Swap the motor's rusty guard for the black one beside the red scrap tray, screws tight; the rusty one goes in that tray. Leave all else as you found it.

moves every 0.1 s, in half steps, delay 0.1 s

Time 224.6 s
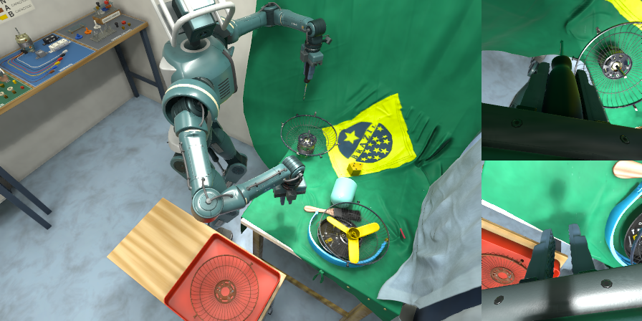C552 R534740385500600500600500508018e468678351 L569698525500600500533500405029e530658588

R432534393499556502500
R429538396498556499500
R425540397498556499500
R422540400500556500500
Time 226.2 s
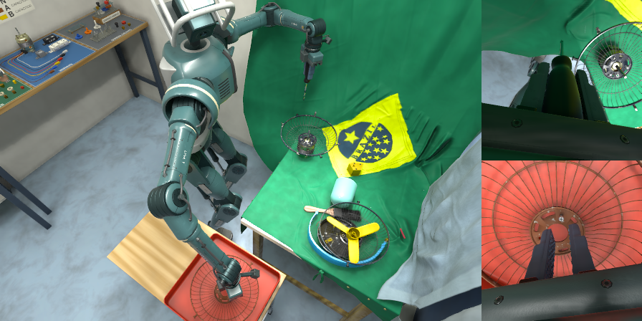C552 R484779320500600500537500407018e448664347 L569698525500600500533500405029e530658588

hold
hold
hold
R500504500
R499512502
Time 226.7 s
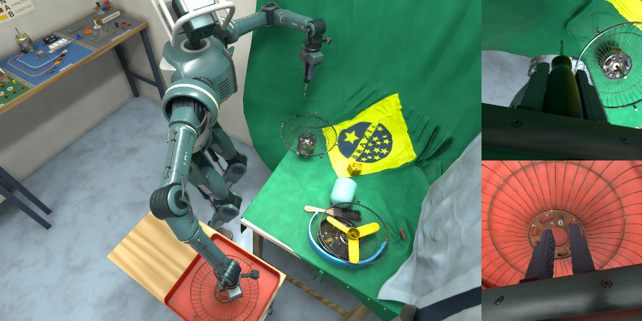C552 R484781320500600500537500407018e448666348 L569698525500600500533500405029e530658588

R499520502501500498500
R497524501
R498524499
R499522502
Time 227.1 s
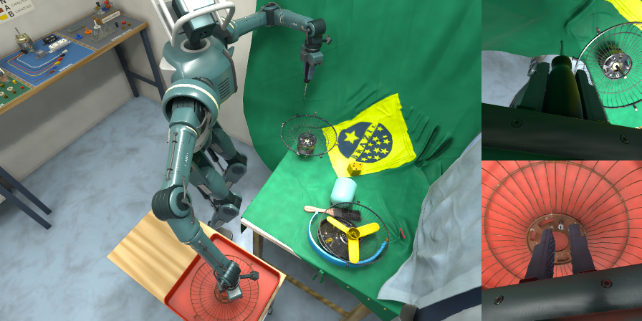C552 R484784321501600500537500407018e449669348 L569698525500600500533500405029e530658588

R500514500
R500510500
hold
hold
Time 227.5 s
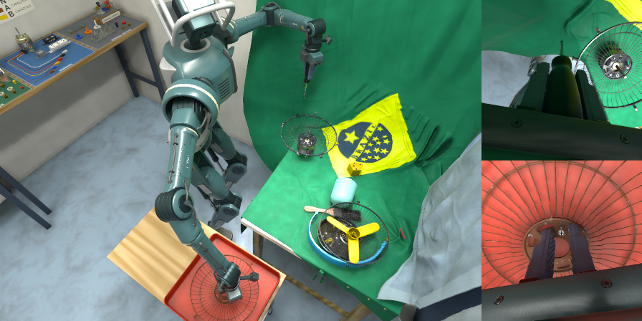C552 R484788321501600500537500407018e449673349 L569698525500600500533500405029e530658588

hold
R501500498
R501500498499500497490
hold
R500500500500500500500
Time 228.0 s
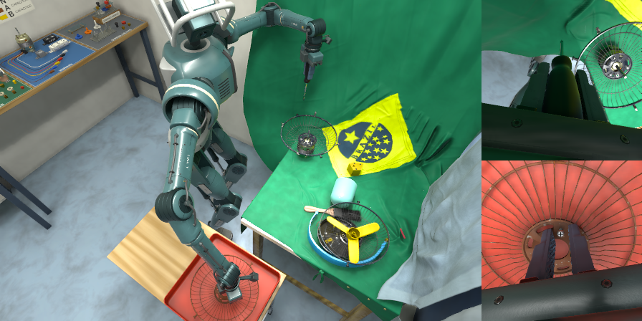C552 R484788320502600499537499407013e449673349 L569698525500600500533500405029e530658588

R500500500
hold
hold
R500492500
R500484500
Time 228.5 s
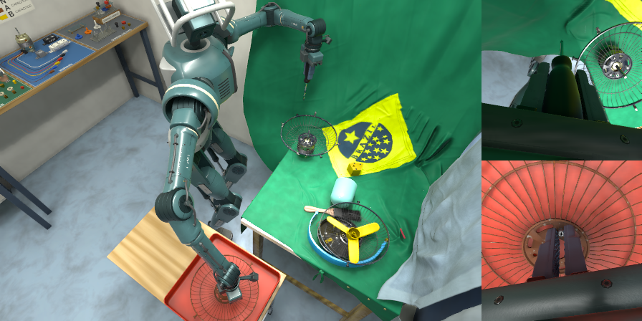C552 R484788320501600500537499407008e449673349 L569698525500600500533500405029e530658588

R501470498
R500456500
R502436501
R507424504500498500500
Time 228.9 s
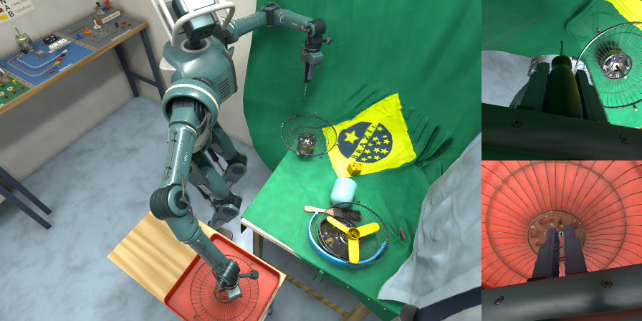C552 R484780320501600499537499407008e448667348 L569698525500600500533500405029e530658588

R522428518500496500500
R535440533500494500500
R554452552500490500500
R570456568501486503500
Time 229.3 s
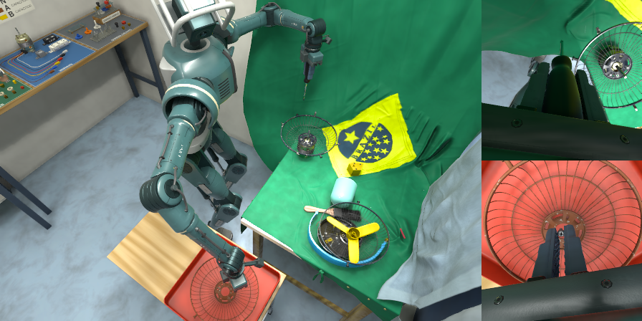C552 R490765326502600499541499409008e445654347 L569698525500600500533500405029e530658588

R580456582499484502500
R587456592500484500500
R586458596500484500500
R585458598500482500500
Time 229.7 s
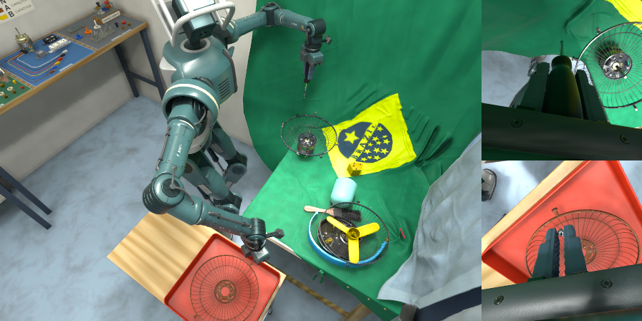C552 R508755345501600499552499414008e446655347 L569698525500600500533500405029e530658588

R583460599500482500500
R578462600502482501500e549562506
R576464601502482501500
R575466603500482500500
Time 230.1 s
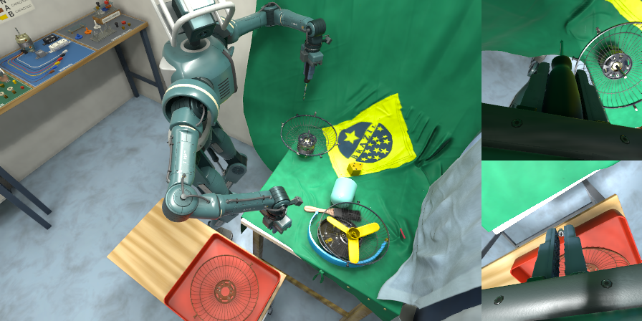C552 R525746367500600500563499422008e454668348 L569698525500600500533500405029e530658588

R572468608500482500500
R568470607500482500500
R565472610500482500500
R562474611500484500500
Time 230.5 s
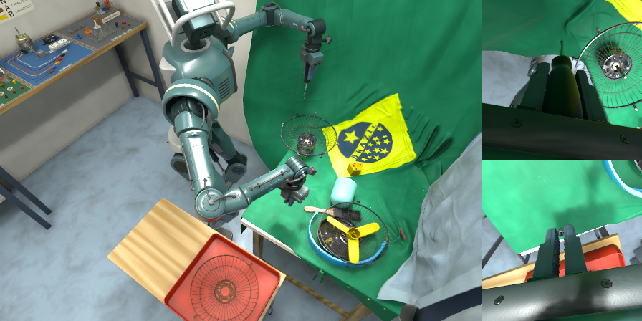C552 R540739391500600499573499432008e472682354 L569698525500600500533500405029e530658588

R560476613503484499500e597530557
R557478614503482499500
R554480615500482500500
R551482618500482500500
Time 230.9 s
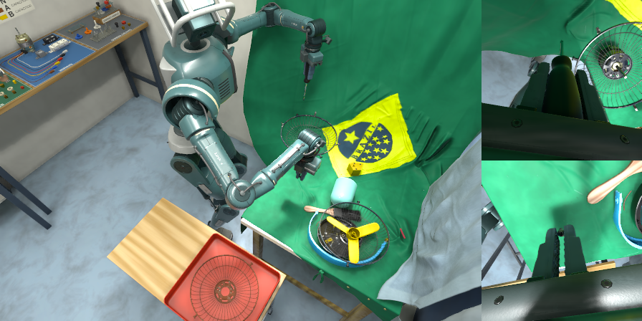C552 R553734416500600500581500442008e493690367 L569698525500600500533500405029e530658588

R549484620500482500500
R544486620500482500500
R544488622501482498500e568488594
R541490623503482499500
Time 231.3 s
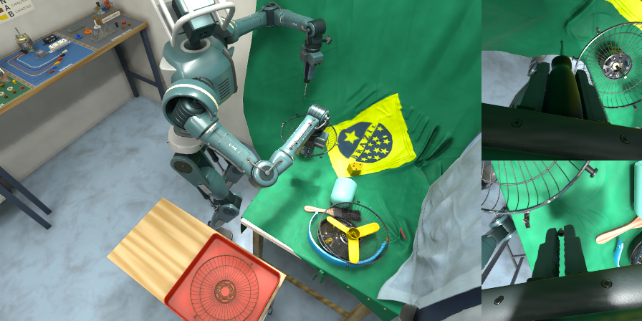C552 R564731442500600499589500454008e512692387 L569698525500600500533500405029e530658588

R537490624503482499500
R533494623500482500500
R529496609500484500500
R522500592503488499500
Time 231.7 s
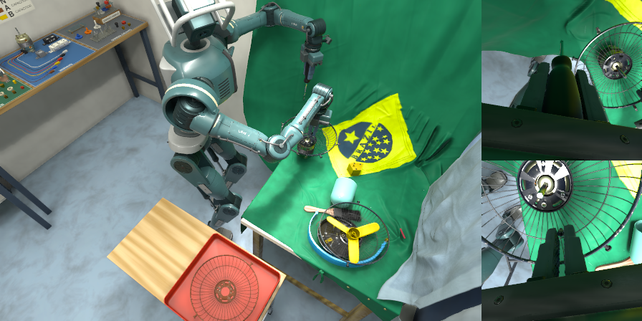C552 R572729469499600499594500466008e523688410 L569698525500600500533500405029e530658588

R516510566503492499500
R509520543501494498500
R505536523e499502521
R501548509
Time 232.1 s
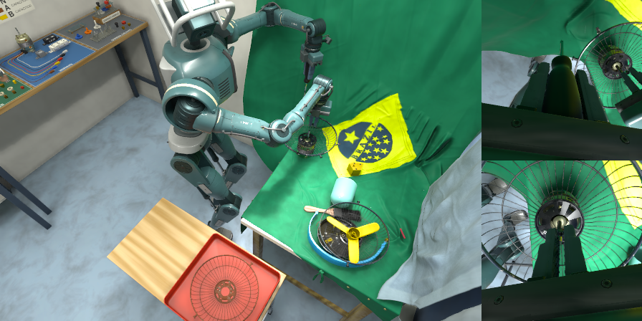C552 R575732483500600500596500472008e526685426 L569698525500600500533500405029e530658588

R499550502
R498548499
R498536499
R500522500
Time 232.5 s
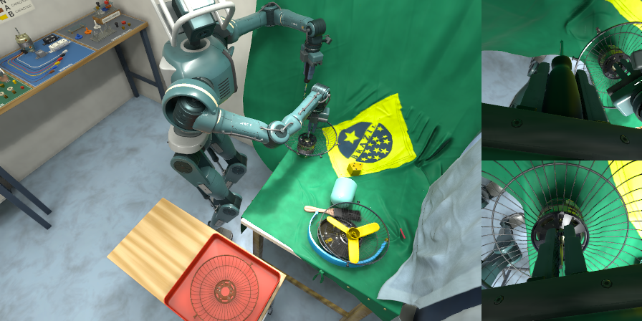C552 R575743483500600500596500472008e524689427 L569698525500600500533500405029e530658588

hold
R500502500
hold
hold
R498506499
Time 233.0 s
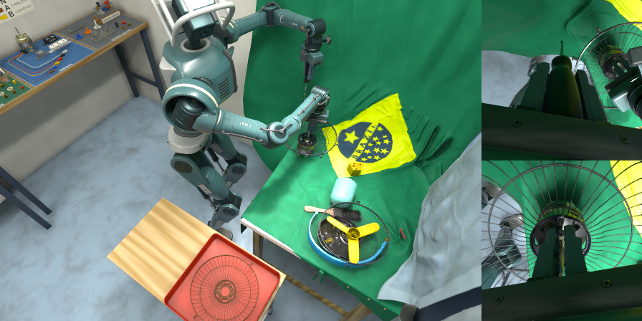C552 R575744483500600500596500472008e524690428 L569698525500600500533500405029e530658588

R499512497
R499514497
R499512497
R498510499
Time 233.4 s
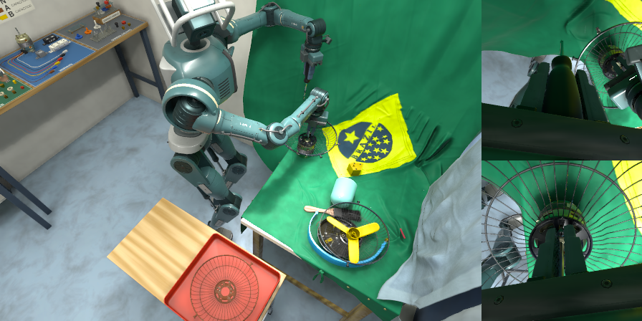C552 R575747483500600500596500472008e523691428 L569698525500600500533500405029e530658588

R500508500
hold
R500502500
hold
hold
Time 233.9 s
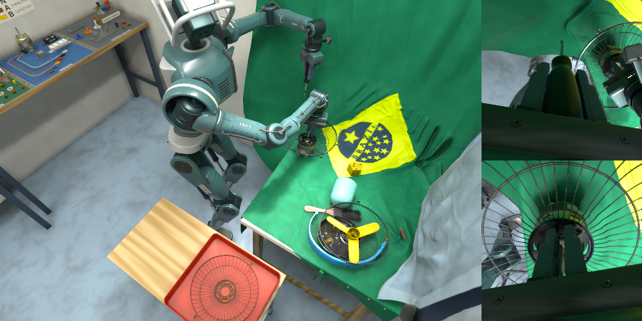C552 R574748483500600500596500472008e523691428 L569698525500600500533500405029e530658588

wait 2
R500502500
hold
R500504500
R500506500
R500506500
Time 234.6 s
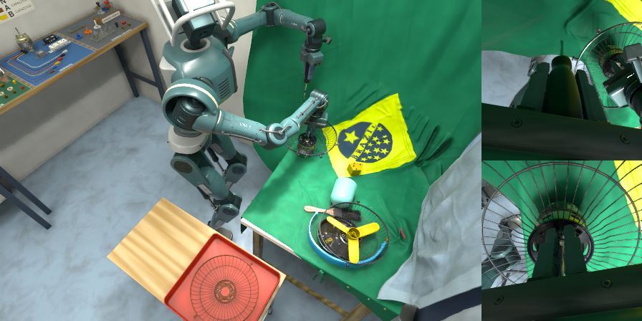C552 R575749483500600500596500472008e523692428 L569698525500600500533500405029e530658588

R500506500
R500502500500498500497
hold
hold
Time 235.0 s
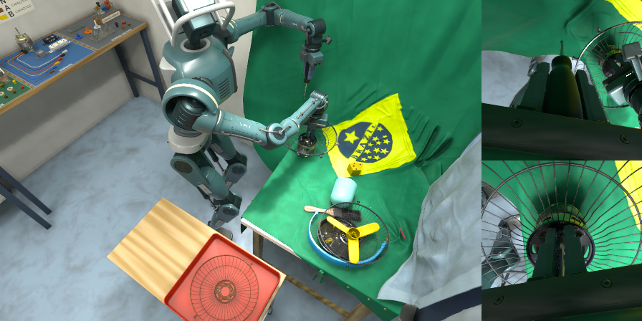C552 R575750483500600500596500472007e523692428 L569698525500600500533500405029e530658588

hold
hold
hold
R500500500499500502512
hold
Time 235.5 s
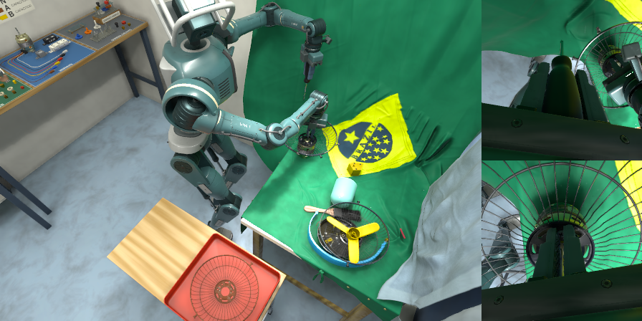C552 R575750483500600500596500473008e523692428 L569698525500600500533500405029e530658588

hold
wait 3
R500496500
R500488500
R500472500
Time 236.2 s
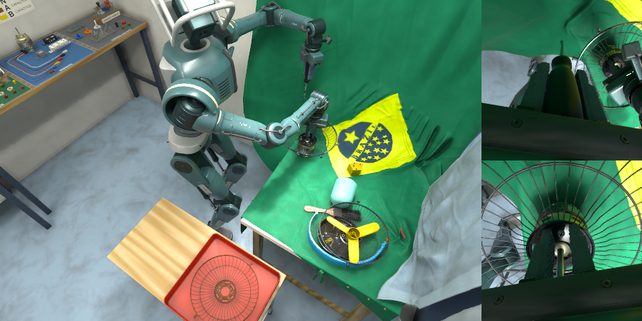C552 R575750483500600500596500473019e523692429 L569698525500600500533500405029e530658588

R500456500
R501442498
R501434498e513472485
R501440498501496498516
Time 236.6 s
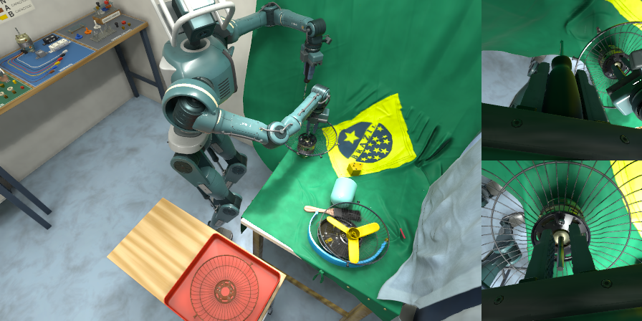C552 R575741483500600500596500473019e524689427 L569698525500600500533500405029e530658588

R497454497501488498500
R492470493503470499500
R487484487503448497500
R482492484504428493500
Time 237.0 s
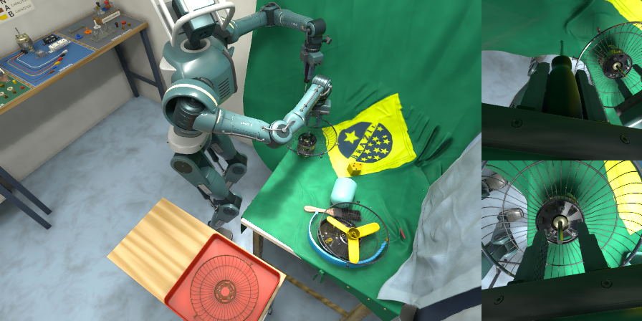C552 R574730482501600501599499484035e526685423 L569698525500600500533500405029e530658588

R478496478503412491500e495498446
R477496475501402490500e494492441
R476496477502398488500e494492443
R474498477500398487500
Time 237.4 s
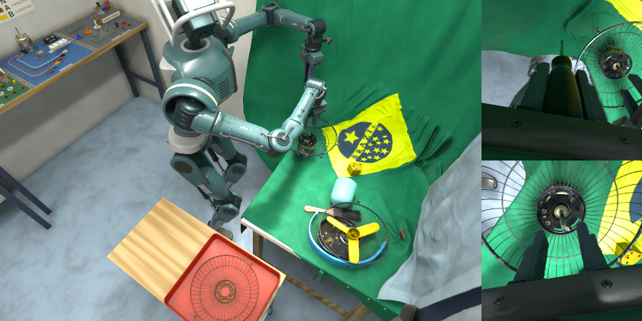C552 R569729477507600505588492546035e525684412 L569698525500600500533500405029e530658588

R474500477496398486500
R474500477495400484500
R474502477496400482500
R476502477494400481500e485482449
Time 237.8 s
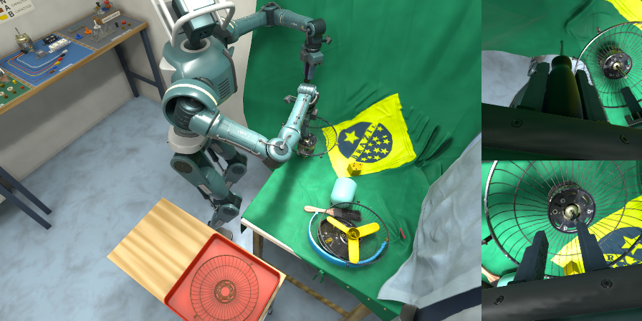C552 R563728472513599510530487595035e523683400 L569698525500600500533500405029e530658588

R476502477492400480500
R474504477490400480500
R474506477487400477500
R475506475485402476500 L499500496500498500500
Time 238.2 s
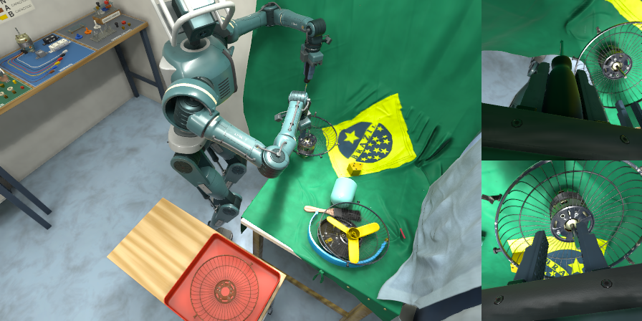C552 R558729467519597516455494589035e519680389 L569698525500600500533500405029e530658588

R475508475485402476500 L497500489500494500500
R474510477484402473500e480474458 L495500471500486500500
R474510477482404471500 L492500449500474500500
R476512477480404470500 L489500427500462500500
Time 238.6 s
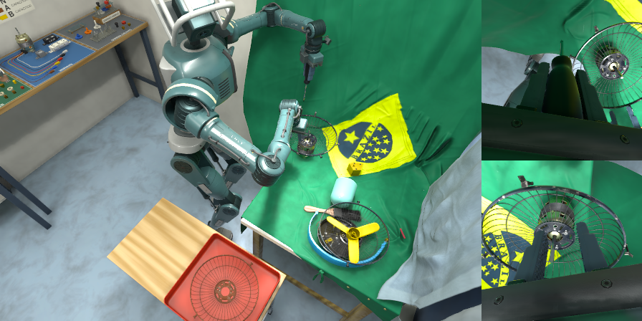C552 R552731462525595520408517534035e515676380 L569699522500600500538500407029e531658586

R476512477478406470500 L487500411500454500500
R477512480480416472500 L486500403499450502500
R480510483482432477500 L483500398499446502500
R487508487487452483500 L485502400500448500500
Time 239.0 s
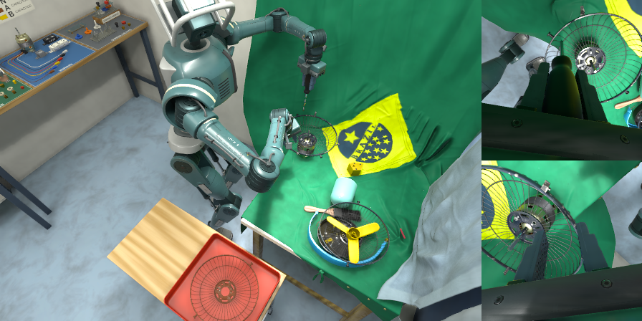C552 R547733457531592525415538465035e509672372 L566699504500600500566500425029e540658572

R492504493493472489500 L487502405500450500500
R497502497497488497500 L489508420500456500500
R498500499498496499500 L490520442500468500500
R500500500 L493534464500480500500
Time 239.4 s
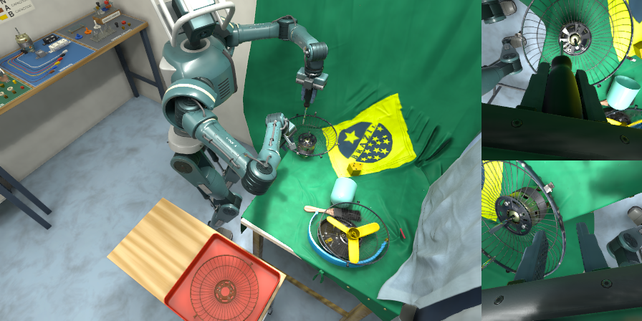C552 R544735455532591527430542443035e507670370 L563700483500600500589500454029e546658555

L497544482498490499500
L500542494
L500530500
L499516502
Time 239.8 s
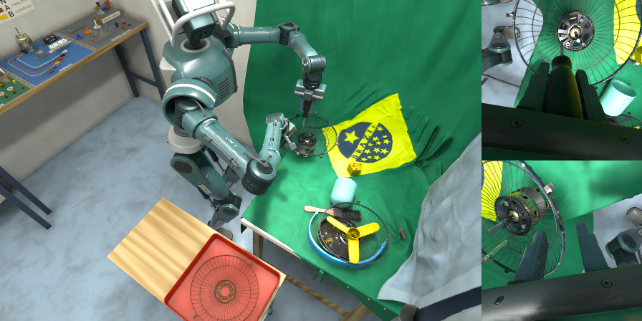C552 R544735455533591527430542442035e508670370 L563708478500600500593500463029e546663551

hold
L500500500
hold
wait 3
L503498499
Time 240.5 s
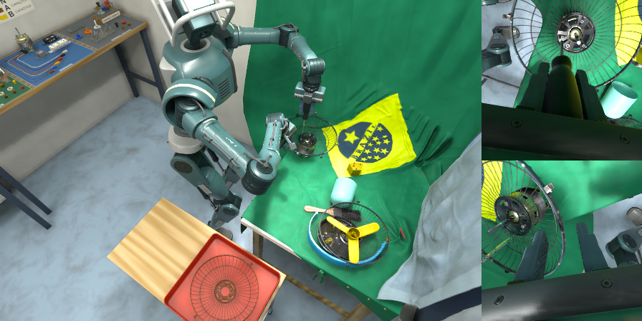C552 R544735455532591527430542442035e508670370 L562710478500600500593500462029e546664551

hold
hold
hold
L500508500
L501518503
